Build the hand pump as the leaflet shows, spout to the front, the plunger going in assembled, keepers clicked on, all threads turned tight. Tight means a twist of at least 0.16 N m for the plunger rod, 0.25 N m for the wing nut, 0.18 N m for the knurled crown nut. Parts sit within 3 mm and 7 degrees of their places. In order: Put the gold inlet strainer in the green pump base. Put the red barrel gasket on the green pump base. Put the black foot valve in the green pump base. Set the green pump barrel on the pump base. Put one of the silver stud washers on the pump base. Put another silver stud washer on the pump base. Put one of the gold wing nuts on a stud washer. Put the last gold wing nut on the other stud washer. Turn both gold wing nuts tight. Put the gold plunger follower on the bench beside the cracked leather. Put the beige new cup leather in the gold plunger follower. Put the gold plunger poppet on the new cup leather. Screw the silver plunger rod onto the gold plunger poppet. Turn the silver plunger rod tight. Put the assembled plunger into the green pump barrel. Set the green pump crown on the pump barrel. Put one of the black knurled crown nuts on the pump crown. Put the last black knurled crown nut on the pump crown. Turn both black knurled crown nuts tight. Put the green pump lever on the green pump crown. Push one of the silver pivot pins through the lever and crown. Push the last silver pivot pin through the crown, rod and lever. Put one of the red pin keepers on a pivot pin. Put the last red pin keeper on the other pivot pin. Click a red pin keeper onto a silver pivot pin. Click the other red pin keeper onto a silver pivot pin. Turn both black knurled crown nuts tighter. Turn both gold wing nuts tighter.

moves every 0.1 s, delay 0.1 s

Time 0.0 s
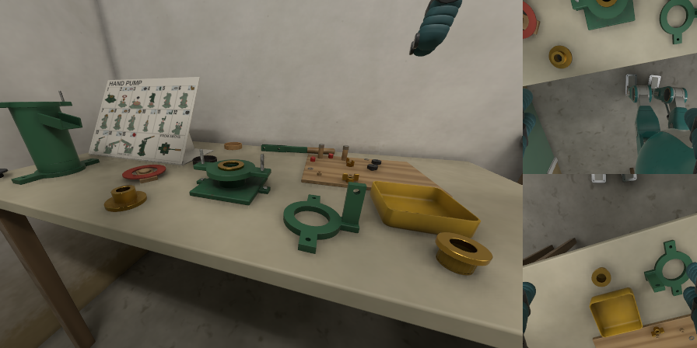C522 R544490280500600500414500551126t500425646i512574647m488574647e609443244 L464460314501600500585499448126t500575645i512426647m488426647e395432307 E531522

hold
R500497500 L500497500
R500489500e498499502 L499489499501500500500e500494501
R500480499501500499500e497495501 L498480498e500487501
R499473499e495488499 L499474498501500499500e501482501
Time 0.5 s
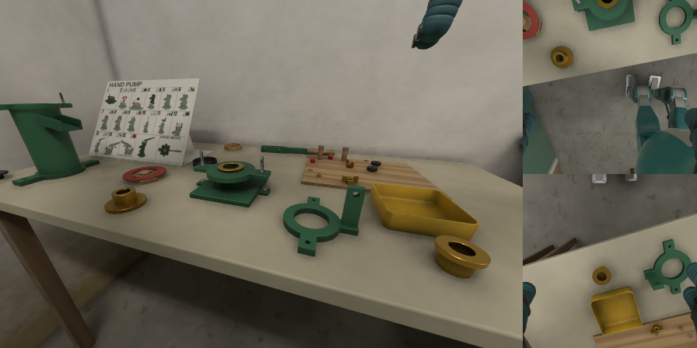C522 R544489279500600500414500551126t500425646i512574647m488574647e608446244 L464459313501600500585500448126t500575645i512426647m488426647e395433307 E531522

R499474499501500500500e495485497 L499473499e501480500
R500477500e495483494 L499477499501500500500e500479498
R500478500e494481493 L500478499e500478497
R500480500500500499500e494481492 L500480499e499478496
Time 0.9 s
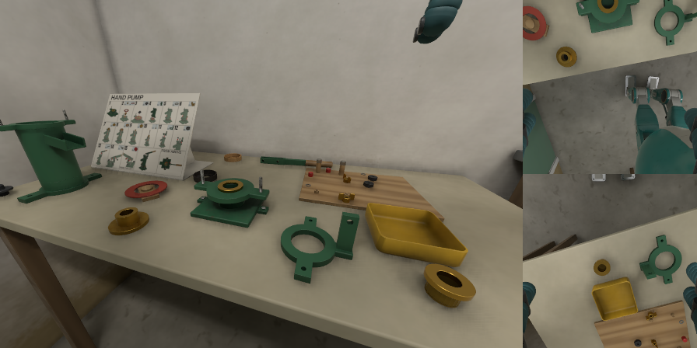C522 R543489278500600502414499551126t500425646i512574647m488574647e605450242 L463459311502600502585499448126t500575645i512426647m488426647e395436306 E531522

R500482499e493483491 L499481500e500481496
R499484500e493485490 L500483501e501484498
R500488501499500501500e492489488 L501488502e503488500
R501497502498500502500e493497489 L502496504499499501500e504495502
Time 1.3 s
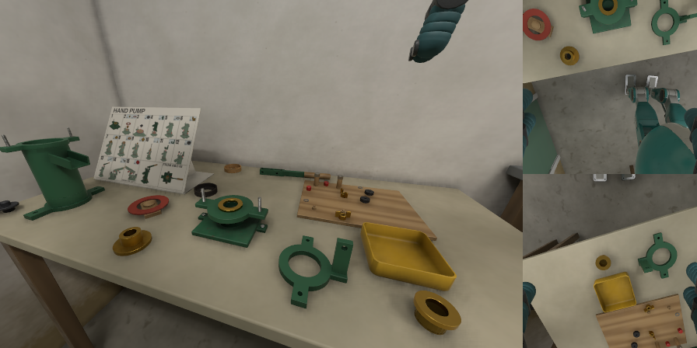C522 R543494277501600501414500551126t500425646i512574647m488574647e601455236 L462464310502600501585499448126t500575645i512426647m488426647e395440303 E531522

R501504502e497504495 L502503504498499501500e505502504
Re500507501 L502505503
hold
hold
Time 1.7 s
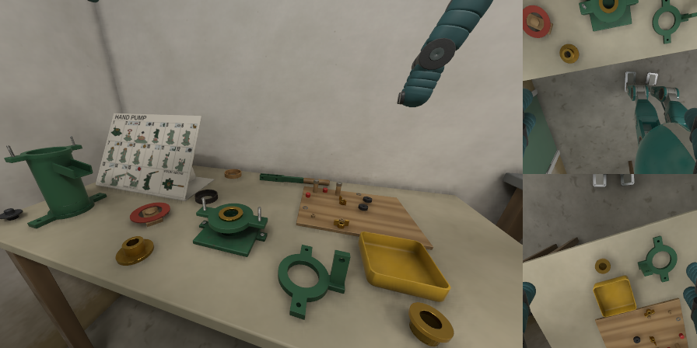C522 R543499277499600499414499551126t500425646i512574647m488574647e600460234 L463468311501600499586499448126t500575645i512426647m488426647e396444304 E531522

hold
E493502
E470508
E438516
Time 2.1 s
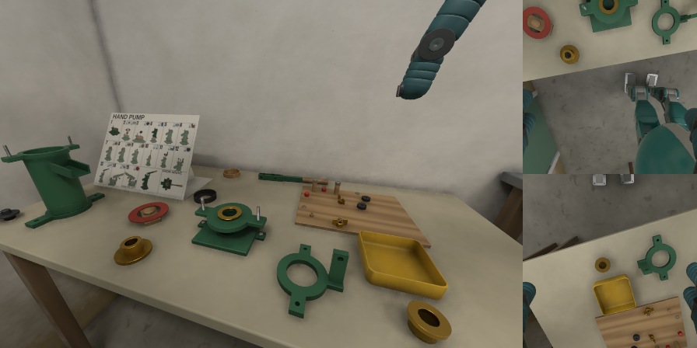C522 R542498278499600500413499550126t500425646i512574647m488574647e600459236 L461468310501600499586499450126t500575645i512426647m488426647e394444303 E530522

E411523
E399526
E409523
E438516
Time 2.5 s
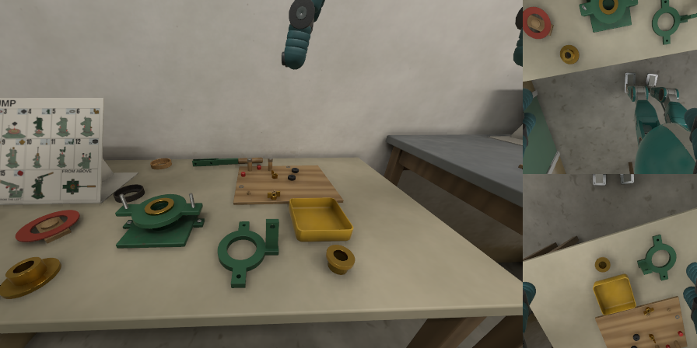C528 R518495291499600500401499510126t500425646i512574647m488574647e587457276 L431465288501600500599499489126t500575645i512426647m488426647e373441254 E506528

hold
hold
hold
hold
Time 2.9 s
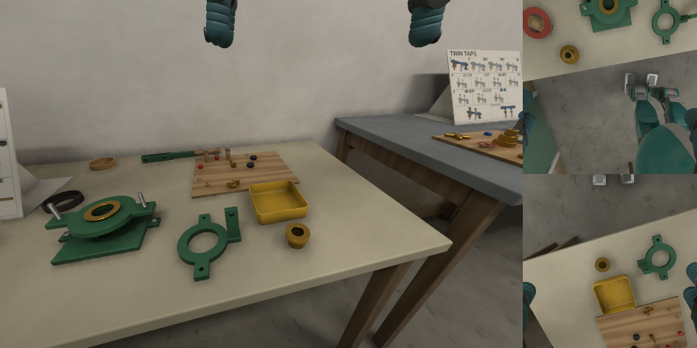C530 R510494293499600500400499499126t500425646i512574647m488574647e581456286 L425464280501600500600499500126t500575645i512426647m488426647e371441240 E500530

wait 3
R500500501
R499501503501501501500
R497502505502503503500
R495503508504505504500
R493505512505506506500e505501499
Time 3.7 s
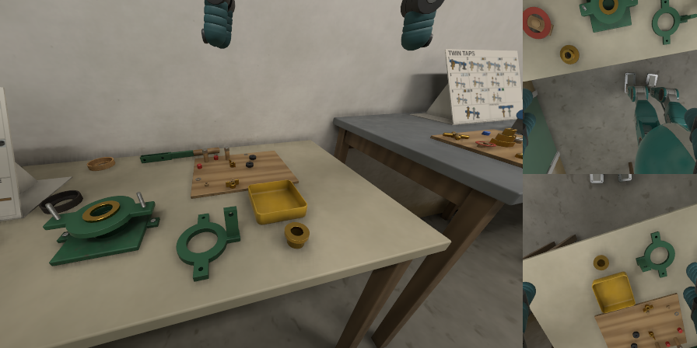C530 R510495294497600501400497501126t500425646i512574647m488574647e582457286 L424464280501600500600499500126t500575645i512426647m488426647e371441239 E500530

R492505516506508508500e507501498
R491505519508509509500e508503497
R490504522510510511500e509504497
R489503525511510513500e511504497
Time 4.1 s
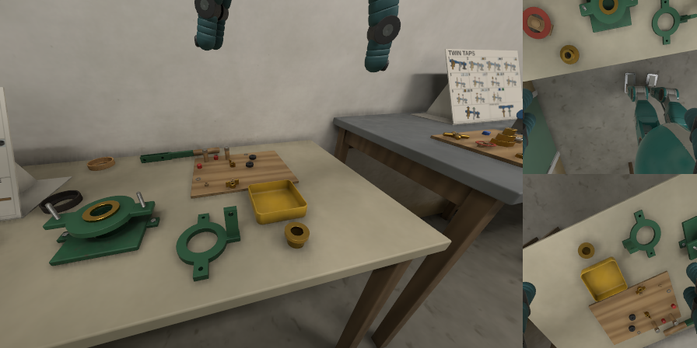C530 R506497301487598512402486512126t500425646i512574647m488574647e584458285 L424464280501600500600499500126t500575645i512426647m488426647e371441239 E500530

R489503528511510514500e512506496
R489499531512510516500e513505495
R489496531513510518500e514505494
R490494530514509519500e515507494
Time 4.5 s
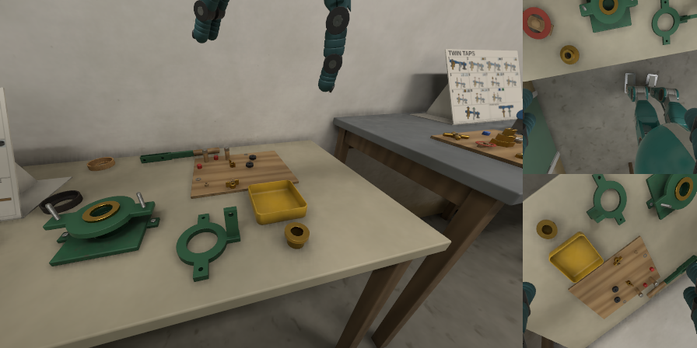C530 R500498314470590531410463522126t500425646i512574647m488574647e589460283 L424464280501600500600499500126t500575645i512426647m488426647e371441239 E500530

R490489529515507520500e516506493
R491487527515504520500e516507493
R491484522515502521500e517508492
R492481516515499521500e518507490
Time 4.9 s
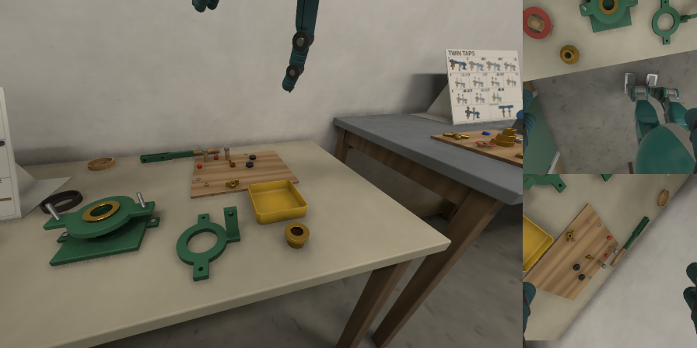C530 R495493327451569553428434520126t500425646i512574647m488574647e596462281 L424464280501600500600499500126t500575645i512426647m488426647e371441239 E500530

R493480508515496521500e518507489
R492479501514492520500e517507489
R491479492515488517500e516505490
R490475484518484513500e514501490
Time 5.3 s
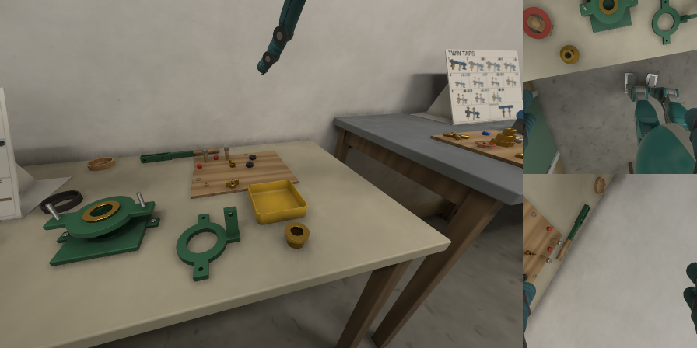C530 R491484331430538561452412500126t500425646i512574647m488574647e603465277 L424464280501600500600499500126t500575645i512426647m488426647e371441239 E500530

R486471477522479508500e510498492
R483464470529475503500e506492495
R482464465537473498500e502486498
R482467460543472494500
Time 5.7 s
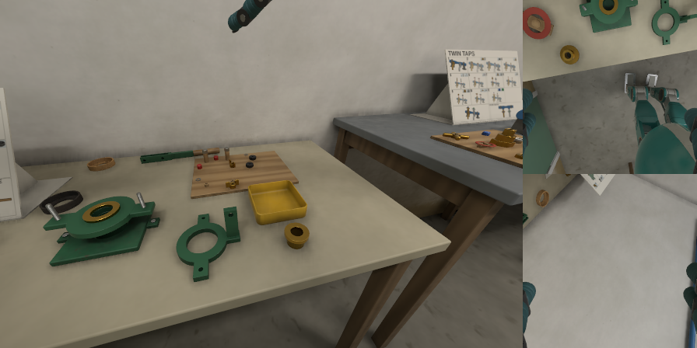C530 R485470321410509543471414458126t500425646i512574647m488574647e608464273 L424464280501600500600499501126t500575645i512426647m488426647e371441239 E500530

R485472457546472491500
R490483456547472488500
R497496457546472487500
R504509461543473485500e496483499
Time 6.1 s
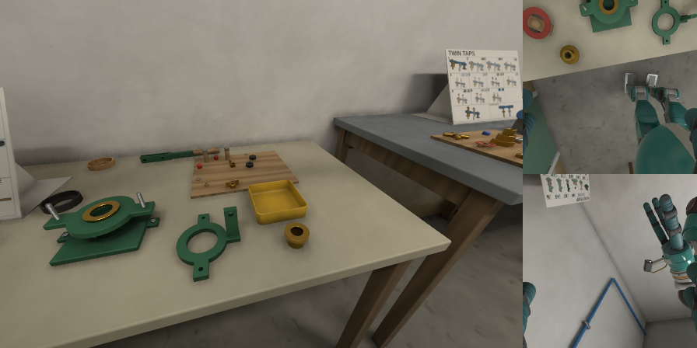C530 R478458302400505505493467406126t500425646i512574647m488574647e606454273 L424464280501600500600499500126t500575645i512426647m488426647e371441239 E500530

R512519469539474483500
R520526477535475481500
R527531484532477480500
R532533492528479479500
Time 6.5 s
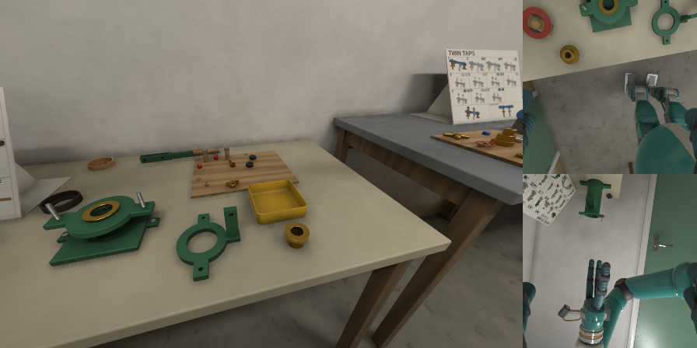C530 R484466287409535477532523408126t500425646i512574647m488574647e605446272 L424464280501600500600499500126t500575645i512426647m488426647e371441239 E500530

R536532499525480478500e500489496
R540528505523482477500e499490497
R542524509521484477500e500489496
R543519512518486477500e499489496
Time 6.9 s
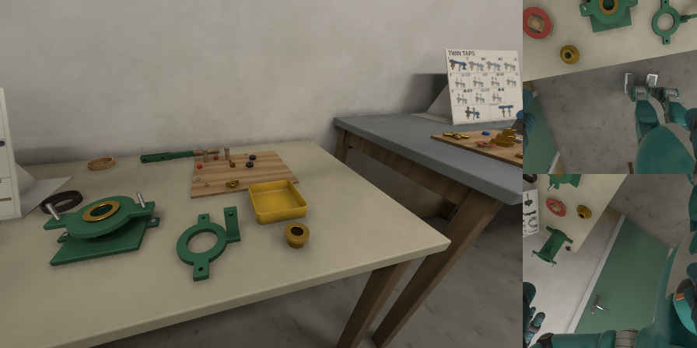C530 R500481286435571474567539437126t500425646i512574647m488574647e606441270 L424464280501600500600499500126t500575645i512426647m488426647e371441239 E500530

R542513514515488478500
R540509515513490480500
R538507515511492481500
R535502514510494483500
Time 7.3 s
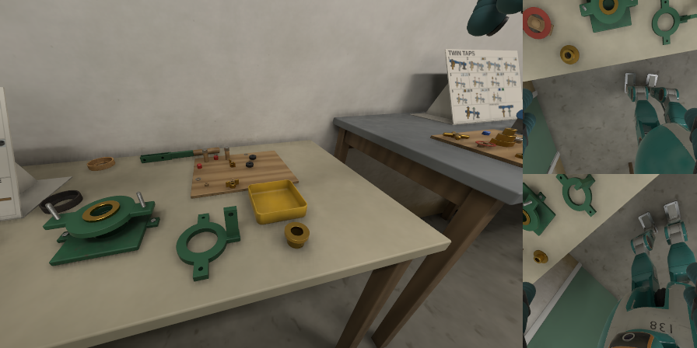C530 R520488292466593485588526461126t500425646i512574647m488574647e606436268 L424464280501600500600499500126t500575645i512426647m488426647e371441239 E500530

R531499512508495484500
R526498510507496486500
R522498509505496489500e500499499
R518497507504497491500
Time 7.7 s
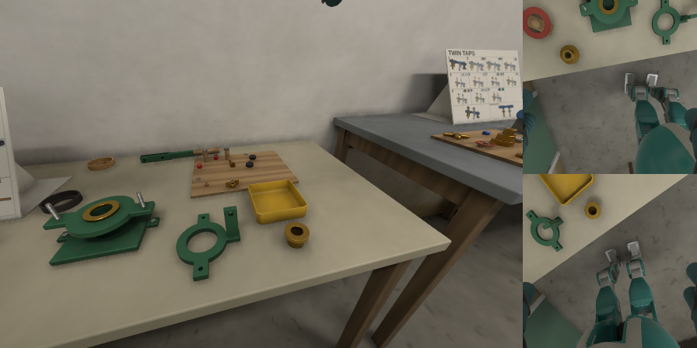C530 R535489298490599496595509471126t500425646i512574647m488574647e606433266 L424464280501600500600499500126t500575645i512426647m488426647e371441239 E500530

R512497505503499494500
R507499503502500496500
hold
hold
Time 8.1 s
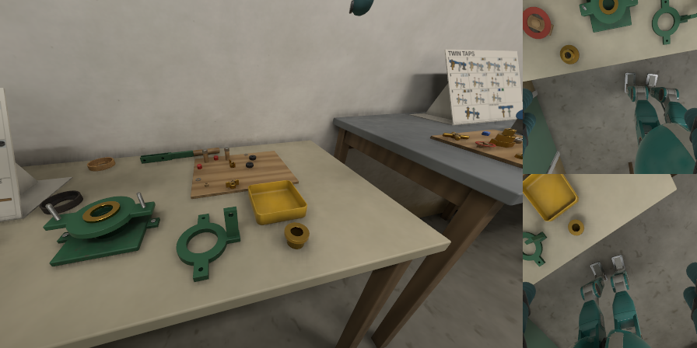C530 R541488301500600500596500473126t500425646i512574647m488574647e606433265 L424465280501600500600499501126t500575645i512426647m488426647e371441239 E500530

R498506501500498500500t500501500i500499500m500499500
R496512502500495500500t500510500i500490500m500490500
R493518504500493500500t500512500i500488500m500488500
R491523505500492500500t500511500i500489500m500489500
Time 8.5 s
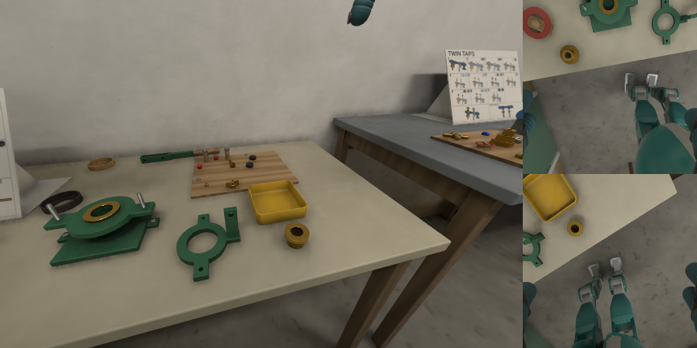C530 R540490302500600500597500477126t500427646i512571647m488571647e606434266 L424465280501600500600499500126t500575645i512426647m488426647e371441239 E500530

R490529506500490500500t500508499i500490499m500490499
R489533507500489500500t500507500i500489500m500489500
R487536508500488500500t500506500i500489500m500489500
R486537508500487500500t500506500i500488500m500488500
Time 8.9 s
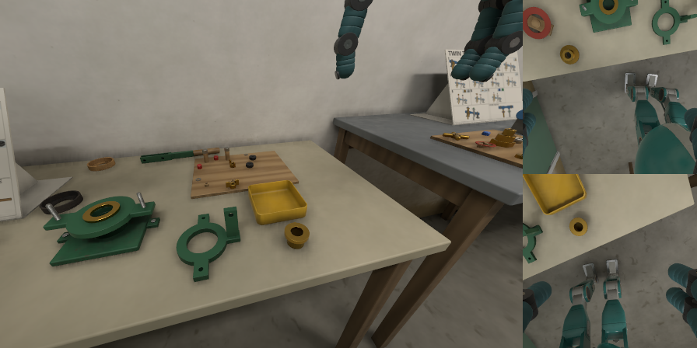C530 R535505304500600500600500494096t500442646i512555647m488555647e601442273 L424465280501600500600499500126t500575645i512426647m488426647e371441239 E500530

R486537508500487500500t500507500i500489500m500489500
R487537508500487500500t500507500i500489500m500489500
R487537508500487500500t500508500i500495500m500495500e486517512
R487536508501488500500t500509500i500496500m500496500
